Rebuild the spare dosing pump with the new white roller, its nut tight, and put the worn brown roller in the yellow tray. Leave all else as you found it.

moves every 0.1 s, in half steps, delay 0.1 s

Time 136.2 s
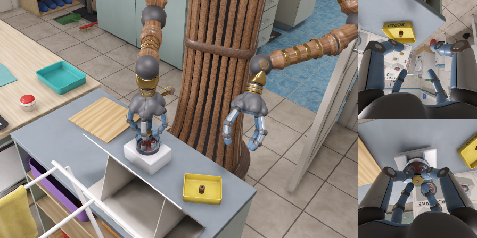C540 R483728503500600500507500400036t500472679i528500679m500528679r472500679e481662608 L566718483479576439577552538099t500559679i560500679m500440679r441500678e674635562

R499498503500402500500
R499500503500404500500
R499500503500404500500e478494493
R497498503500404500500
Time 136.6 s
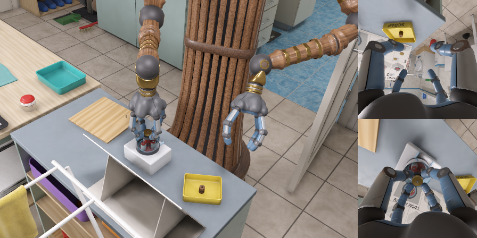C540 R483728503500600500574500432036t500472679i528500679m500528679r472500679e478662608 L566718483479576439577552538099t500559679i560500679m500440679r441500678e674635562

R497498503502404499500
R499498503502404499500
R499498503499404498500
R501500502499404498500
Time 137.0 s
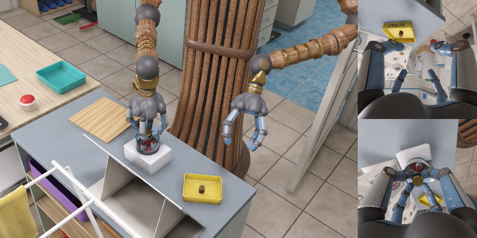C540 R483728503500600501600500500036t500472679i528500679m500528679r472500679e475661607 L566718483479576439577552538099t500559679i560500679m500440679r441500678e674635562

R499498503500414500500t500504500i496500500m500495500r505500500
R497498503500440500500i495500500
R499498503500468500500t500504500m500494500r506500500
R499498503500492500500t500504500i495500500m500494499r503500499
